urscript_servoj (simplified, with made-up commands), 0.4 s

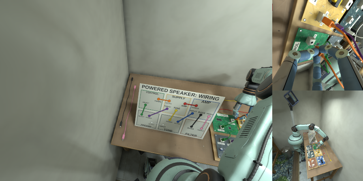R joints 31 65 60 -16 87 157, 394 -328 81, -64 3 -77, -77 3 64, 4, tips 0 -6 144, 12 5 146, -11 4 146. Torso joints 316. Base. Camera 37 224 754, 53 11 -84, 20 -98 0
servoj([0.5325, 1.1386, 1.0432, -0.2719, 1.5218, 2.7437])
rq_move(248)
set_thumb([0.000, -0.006, 0.144])
set_index([0.012, 0.005, 0.146])
set_middle([-0.011, 0.004, 0.146])
set_torso([0.316])
set_base([0.000, 0.000, 0.0000])

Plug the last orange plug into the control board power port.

servoj([0.5363, 1.1411, 1.0628, -0.2576, 1.4809, 2.7113])
rq_move(246)
set_thumb([0.000, -0.006, 0.145])
set_index([-0.012, 0.001, 0.132])
set_middle([0.014, 0.001, 0.132])
